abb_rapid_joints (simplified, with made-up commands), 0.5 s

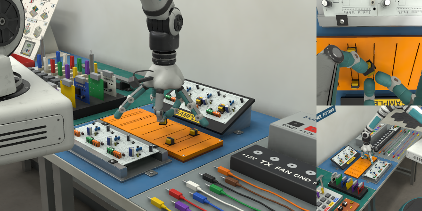R joints -28 44 99 0 36 -19, 545 258 56, 0 0 -100, 69 73 0, 18, tips 0 -17 133, 111 -36 130, 10 14 133, -10 14 132, -111 -36 131. Torso joints 736. Base. Camera -56 -691 488, 50 80 -33, 85 -52 1
MoveAbsJ [-27.9,44.5,99.1,0.3,36.2,-18.9], v10, fine, tool0;
g_MoveTo 18.5;
Set_thumb [0.0,-17.3,132.7];
Set_index [111.4,-36.2,129.5];
Set_middle [10.1,13.8,133.0];
Set_ring [-10.1,14.1,132.3];
Set_little [-110.8,-36.3,131.0];
Set_torso [735.7];
Set_base [0.0,0.0,0.0];

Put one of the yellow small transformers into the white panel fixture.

MoveAbsJ [-33.6,40.6,104.7,0.9,35.2,-57.8], v150, fine, tool0;
g_MoveTo 14.7;
Set_thumb [0.0,-15.3,131.4];
Set_index [111.7,-36.4,129.3];
Set_middle [9.0,11.8,131.7];
Set_ring [-9.1,12.3,131.3];
Set_little [-113.5,-37.2,128.2];
